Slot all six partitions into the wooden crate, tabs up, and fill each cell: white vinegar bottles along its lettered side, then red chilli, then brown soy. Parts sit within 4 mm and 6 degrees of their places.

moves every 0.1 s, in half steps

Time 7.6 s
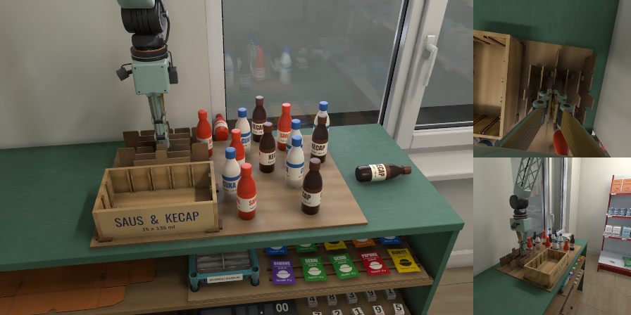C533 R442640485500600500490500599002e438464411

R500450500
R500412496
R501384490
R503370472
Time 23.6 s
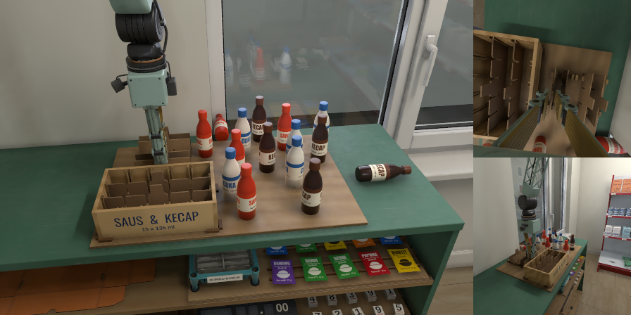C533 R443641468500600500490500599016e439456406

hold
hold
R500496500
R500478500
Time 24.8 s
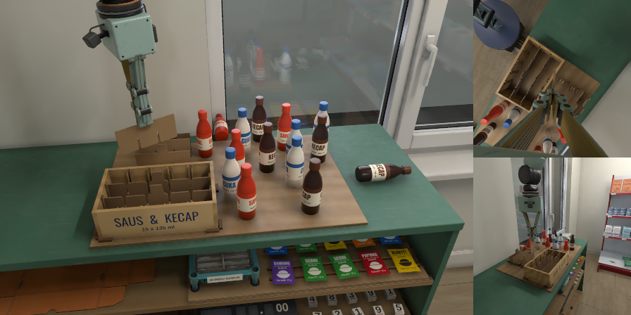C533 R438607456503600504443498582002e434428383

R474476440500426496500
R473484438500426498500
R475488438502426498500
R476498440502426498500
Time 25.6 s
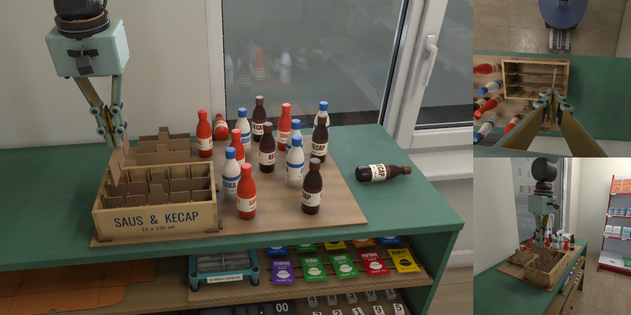C533 R428609433500599511400501495002e429419373

R497550490
R500528498
R500512500
hold
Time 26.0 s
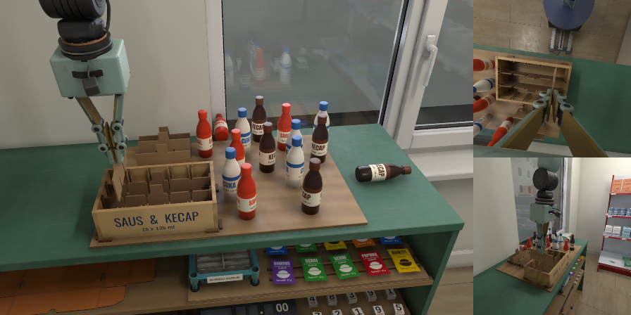C533 R427616432499599510401500490002e429423378

R500502500
hold
hold
R500510500
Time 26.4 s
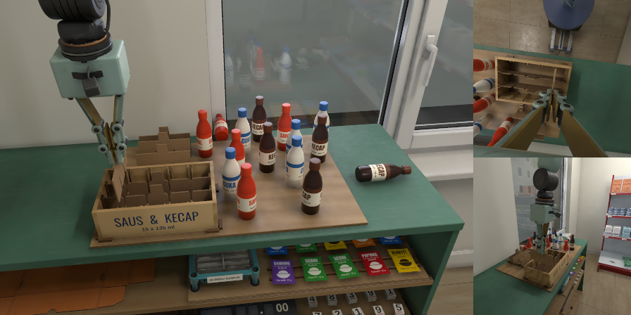C533 R427617432499599511400500490002e429423378

R500522498
R502526496498498500500
R501520494
R500518498492500501500
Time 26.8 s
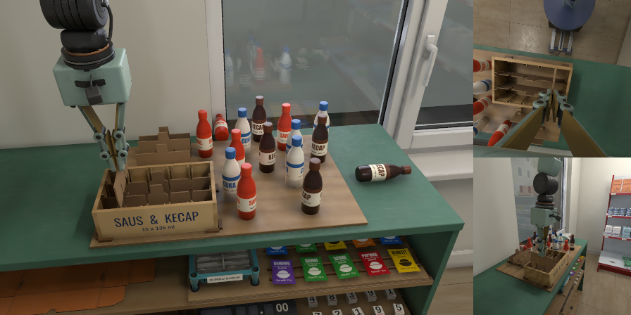C533 R428621431499600510401500489002e429426382

R499520506488502499500
R499526510484500498500
R499534510488500499500
R499548506
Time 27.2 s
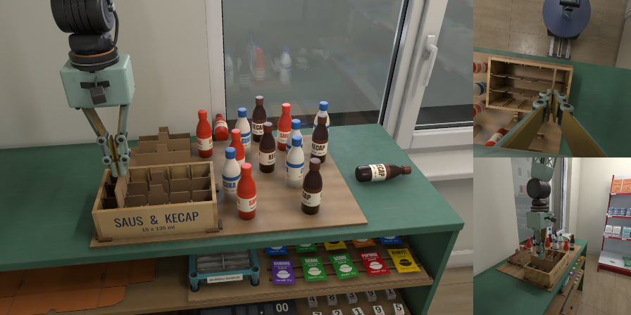C533 R427627433500600499401500490002e428433388

R500556500502500500500
R500552500
R500542500
R500526500
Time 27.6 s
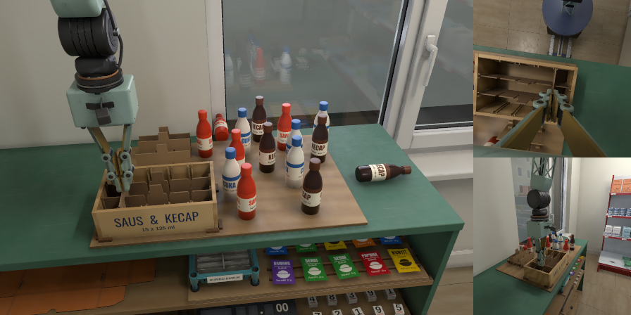C533 R427637433500600500401500490002e428441395

R500514500
R500506500
hold
hold
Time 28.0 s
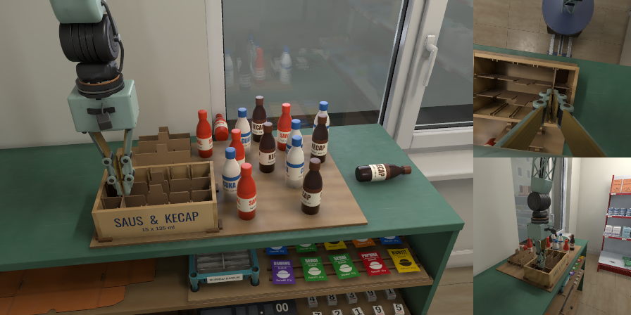C533 R427639433500600500401500490002e428442396

R500502500500500500510
hold
hold
hold
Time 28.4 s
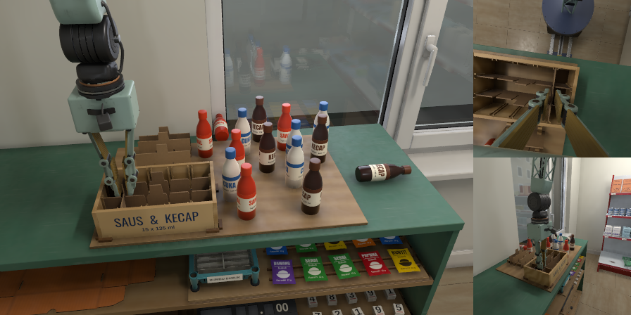C533 R427639433500600500401500490016e428442397

R500488500
R500466502
R501434506500506500500
R503402512500514500500
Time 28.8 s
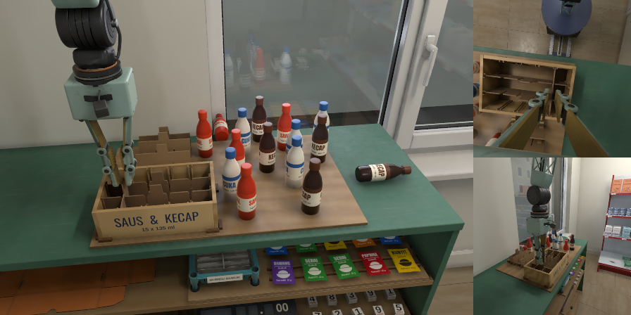C533 R428630434500600500400500493016e428437392

R509386527500528500500
R517388544498546500500
R521414562498562500500
R523446570498570500500
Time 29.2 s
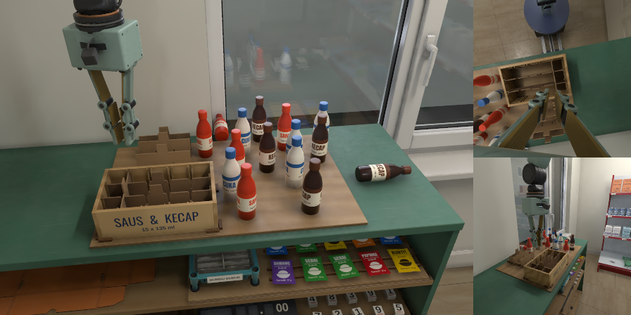C533 R431609443500600501404500528016e430425380

R524478572498574500500
R526498574500574500500
R524510574500574500500
R524518574502574500500
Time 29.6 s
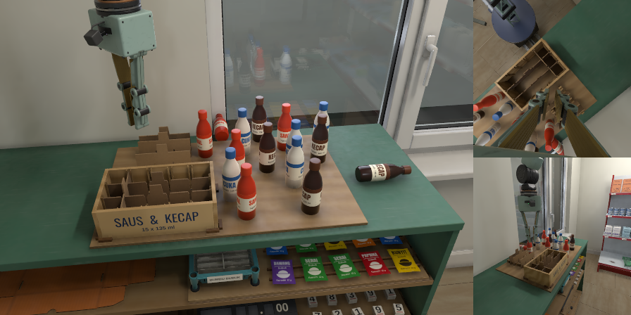C533 R436608459500600499432501574016e434430385

R524528574502574500500
R526538572504574498500
R523554566504566498500
R518574554504556500500
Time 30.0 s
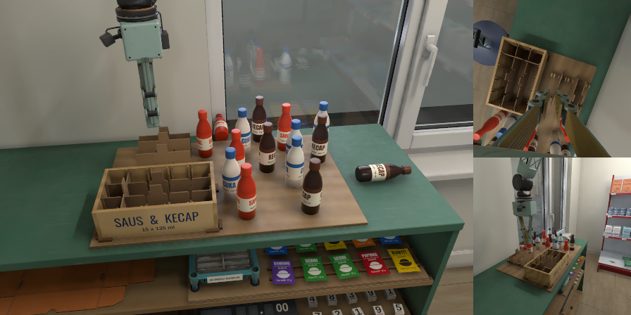C533 R441617473500600498477502597016e437441396

R512580539504538500500
R506568519504518500500
R500542504
R500522498
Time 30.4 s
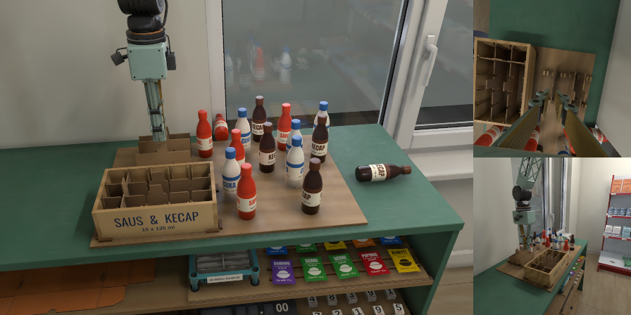C533 R442629476499600498490502599016e438452404

hold
hold
R500502500
hold
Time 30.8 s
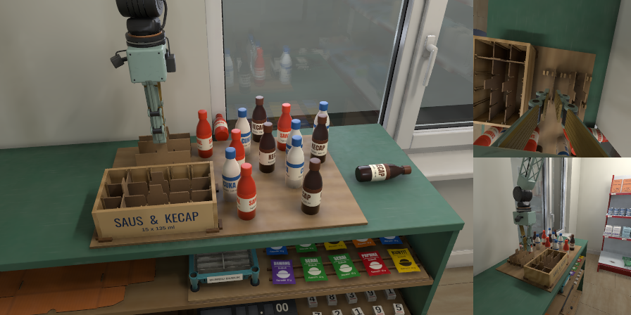C533 R442630476500600500490500599016e438452404

hold
R500512500
R500528500
R500542502
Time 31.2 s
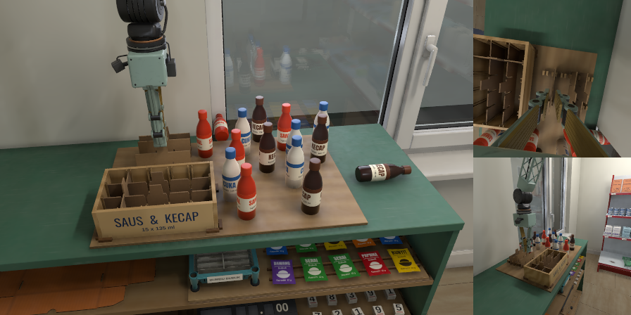C533 R442634476500600499490501599016e438454405

R500544500
R500536500502500500500
R500528500502500500484
R500514500
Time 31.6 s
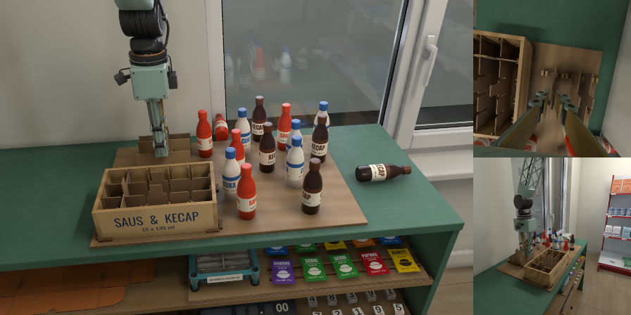C533 R442641476500600500490500599016e439459409

hold
hold
R500500500
hold
R500496500
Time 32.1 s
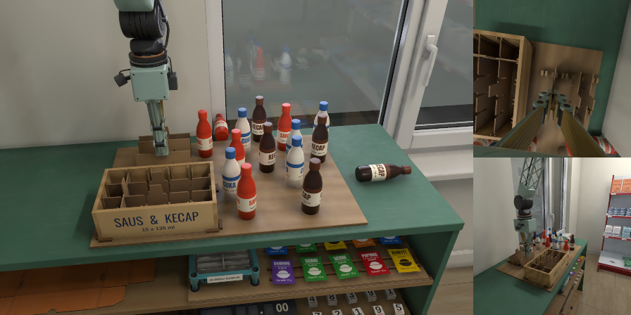C533 R442641476500600500490500599002e439460409

R500478500
R500454498500498498500
R499420490500490498500
R498398480500480498500
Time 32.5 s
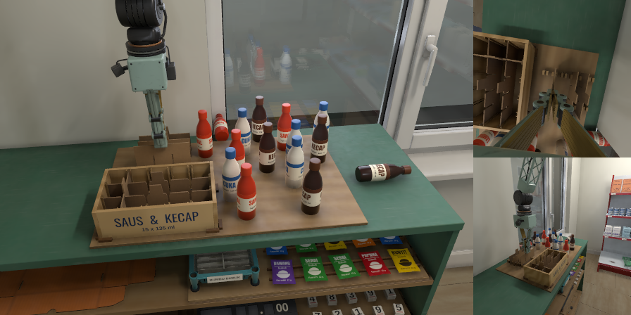C533 R442632476500600501487499599002e438453404

R498396458498458498500
R498412440498438496500
R499434430497430494500
R498444428499428494500
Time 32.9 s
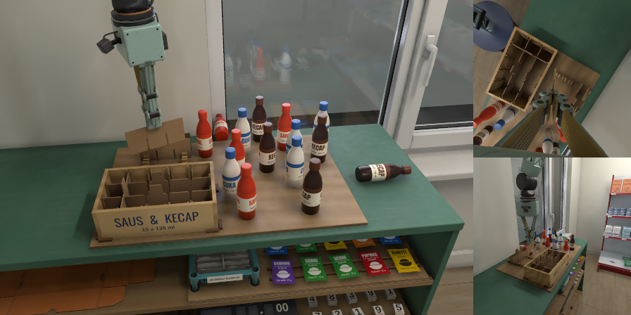C533 R442613465502600504450498586002e436435390

R496458428500426496500
R496464428498426496500
R497470430500428496500
R497478430500428496500
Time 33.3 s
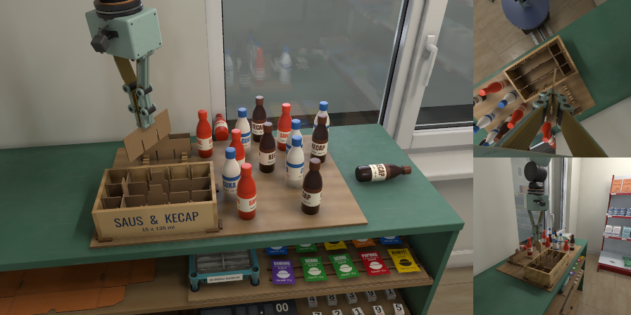C533 R441605450503600508412499548002e435423377

R499490432500432498500
R499500438500436500500
R498524446500444500500
R497550454500454500500
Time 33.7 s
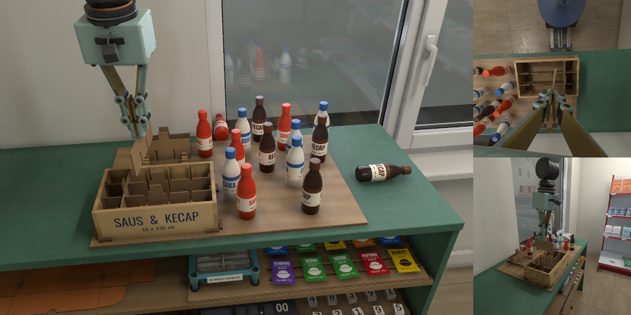C533 R440605437500599511400500503002e436417371

R499562472500472500500
R501554488498488500500
R500534496
R500518500
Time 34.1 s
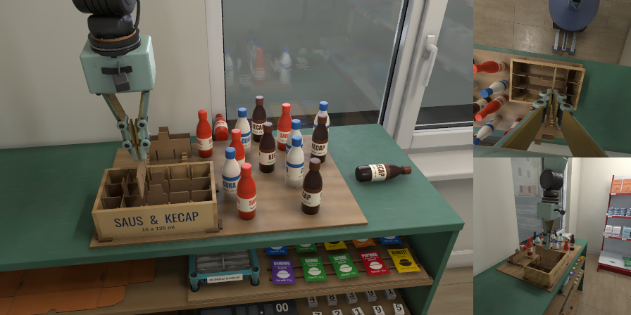C533 R440616433499599510401500489002e438423378

R500506500
hold
hold
R500510500
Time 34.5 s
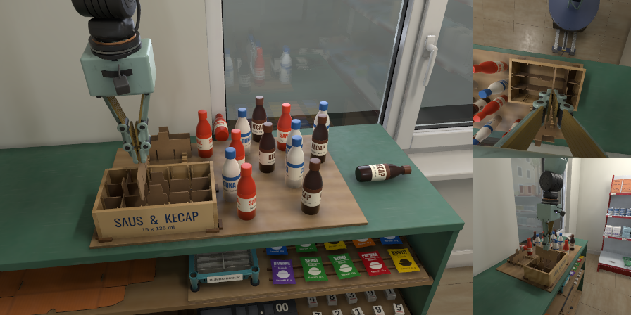C533 R440617433499599510401500490002e438424378

R502522500
R502526496
R501522492498500500500
R500518498494500501500
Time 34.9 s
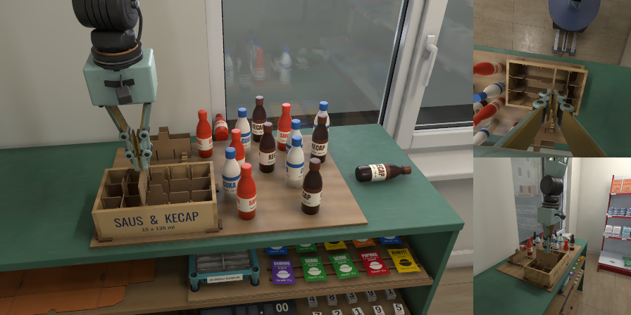C533 R440622432499600509401500489002e438427382

R499520506488500499500
R499526510486500497500
R499536508490500497500
R498548504
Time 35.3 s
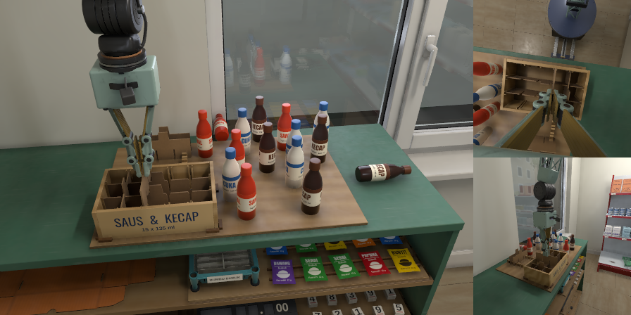C533 R440628434500600499401500489002e437433388

R498554502
R500552502
R500542500
R500526500
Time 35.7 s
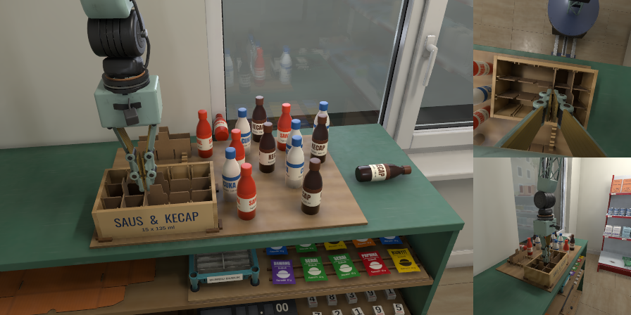C533 R440638434500600500401500489002e438441395

R500514500
R500506500
hold
hold
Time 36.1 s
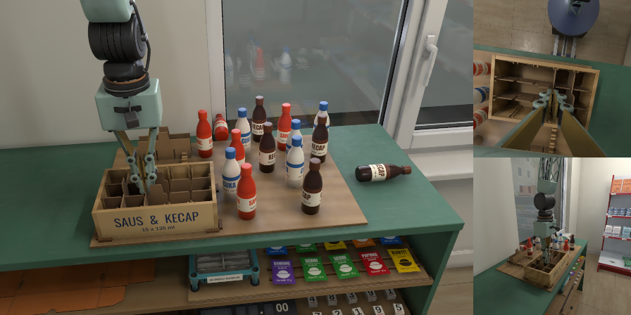C533 R440639434500600500401500489002e438443397

R500500500500500500500
hold
hold
hold
R500500500500500500510
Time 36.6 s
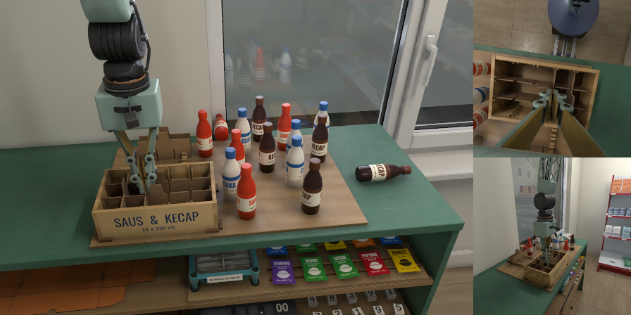C533 R440639434500600500401500489002e438443397

hold
hold
hold
R500498500
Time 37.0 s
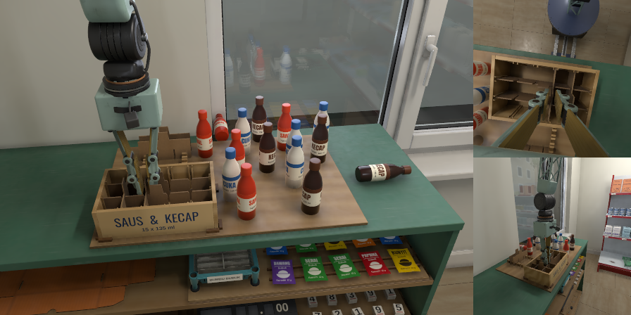C533 R440639434500600500401500489016e438443397

R500482500
R500460502
R501430506500504500500
R499412512500510500500
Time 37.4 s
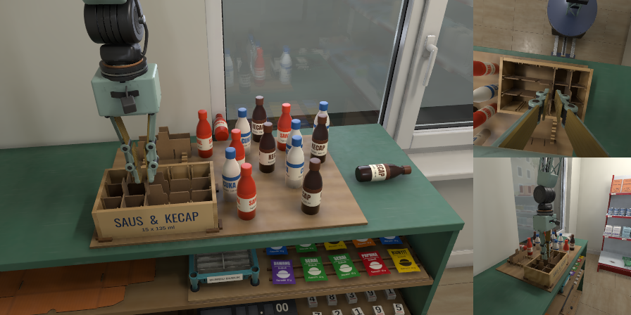C533 R440629435500600501400500491016e437436391

R500412538500530500500
R499428568498552500500
R499452591498568502500
R500470597498574502500
